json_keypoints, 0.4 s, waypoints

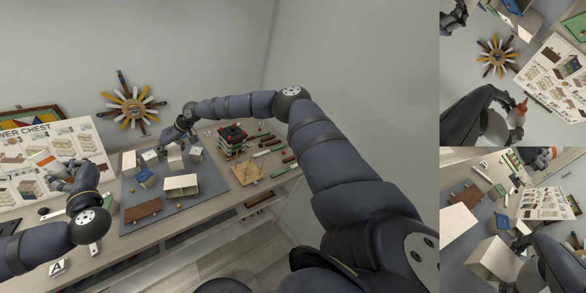R 640 -56 137, 26 -5 -97, 15 99 -1, 53, tips 15 11 125, 24 79 125, 6 79 125, -10 43 56, -22 42 51. L 559 258 251, 59 78 19, -80 58 13, 29, tips 15 -24 124, 23 -69 125, 6 -69 125, -10 -43 56, -22 -42 51. Base. Head -26 42. Camera 126 -36 581, 67 -32 -66, -43 -90 0
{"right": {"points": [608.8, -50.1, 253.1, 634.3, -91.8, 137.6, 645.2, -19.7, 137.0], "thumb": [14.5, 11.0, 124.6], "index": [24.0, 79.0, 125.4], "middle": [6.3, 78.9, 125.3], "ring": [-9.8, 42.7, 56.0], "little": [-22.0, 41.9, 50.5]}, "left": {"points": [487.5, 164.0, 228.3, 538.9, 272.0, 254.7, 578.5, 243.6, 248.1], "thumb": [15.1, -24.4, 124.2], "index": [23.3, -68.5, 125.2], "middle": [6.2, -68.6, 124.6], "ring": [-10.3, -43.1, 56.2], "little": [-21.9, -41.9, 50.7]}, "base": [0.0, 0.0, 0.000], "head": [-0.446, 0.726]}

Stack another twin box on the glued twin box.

{"right": {"points": [601.1, -31.6, 282.2, 607.9, -74.5, 166.7, 642.9, -28.2, 166.1], "thumb": [15.2, 30.0, 122.6], "index": [22.6, 70.5, 124.3], "middle": [5.6, 69.2, 123.3], "ring": [-10.0, 42.0, 56.2], "little": [-21.4, 41.1, 51.2]}, "left": {"points": [487.8, 163.8, 229.1, 545.1, 267.5, 254.5, 572.7, 247.8, 249.9], "thumb": [16.9, -45.4, 118.2], "index": [22.8, -57.8, 122.3], "middle": [5.5, -58.8, 121.2], "ring": [-10.5, -43.4, 56.1], "little": [-21.4, -41.4, 51.6]}, "base": [0.1, 0.0, 0.000]}
